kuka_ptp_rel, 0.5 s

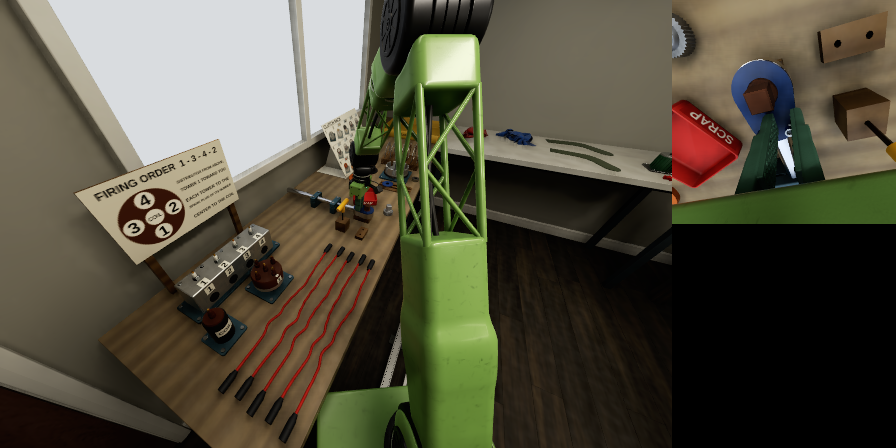R joints -3 31 110 0 39 124, 780 38 50, 0 0 -100, -85 53 1, 16. Torso joints 534. Base. Head -4 40. Camera 25 188 605, 77 -6 -64, -7 -100 0

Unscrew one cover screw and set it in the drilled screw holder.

PTP_REL {A1 -1.19, A2 -0.18, A3 -0.13, A4 0.02, A5 0.29, A6 1.17}
GRIP(14.8)
SET_base({forward 0.3, left -0.2, turn_left -0.05})
